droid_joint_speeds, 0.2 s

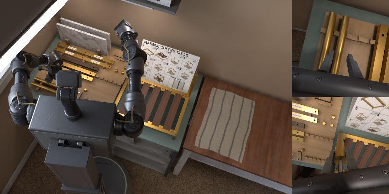R joints 98 -2 -128 35 -73 36 -63, 690 -165 321, 1 0 -100, 23 -97 0, 25. L joints 77 26 -120 72 -67 -21 37, 560 384 93, 10 41 -91, 97 -25 0, 35. Torso joints 867. Base. Camera -477 -314 1849, 49 1 -87, 11 -99 5

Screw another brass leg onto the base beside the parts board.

[0.00, 0.01, 0.00, 0.01, 0.01, -0.02, 2.03, 1.00, 0.00, -0.01, 0.00, -0.01, 0.00, 0.00, 0.00, 0.68, 0.001, 0.000, 0.000, 0.00]
